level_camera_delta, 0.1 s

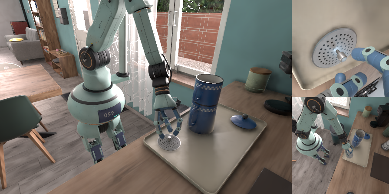R 88 423 496, 13 79 -60, 17 -61 -77, 47, tips 0 34 130, 24 13 147, -29 17 150. Base. Camera 463, 0 47 88, 100 -1 0

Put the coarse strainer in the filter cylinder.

R501513496500500500497t500500500i500500500m505497497 B500500500
